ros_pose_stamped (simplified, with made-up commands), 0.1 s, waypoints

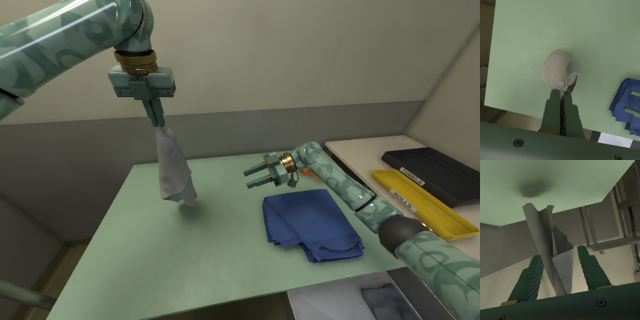R 527 -97 1020, -1 93 -37, -100 -1 0, 48. L 554 140 1231, 15 6 -99, 2 -100 -6, 3. Base. Head -8 38. Camera 146 -12 1405, 78 -11 -62, -14 -99 0
right_pose: {position: {x: 0.5271, y: -0.0966, z: 1.0198}, orientation: {x: -0.587, y: 0.582, z: 0.400, w: 0.396}}
right_gripper: {position: 0.0478}
left_pose: {position: {x: 0.5539, y: 0.1405, z: 1.2313}, orientation: {x: -0.997, y: -0.010, z: -0.077, w: 0.029}}
left_gripper: {position: 0.0034}
base: {forward: 0.0000, left: 0.0000, turn_left: 0.000}
head: {pan: -0.140, tilt: 0.664}

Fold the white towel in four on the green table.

right_pose: {position: {x: 0.5302, y: -0.0889, z: 1.0198}, orientation: {x: -0.592, y: 0.566, z: 0.417, w: 0.393}}
right_gripper: {position: 0.0448}
left_pose: {position: {x: 0.5500, y: 0.1411, z: 1.2313}, orientation: {x: -0.993, y: 0.084, z: -0.075, w: 0.035}}
left_gripper: {position: 0.0041}
base: {forward: -0.0002, left: -0.0001, turn_left: 0.001}
head: {pan: -0.141, tilt: 0.670}
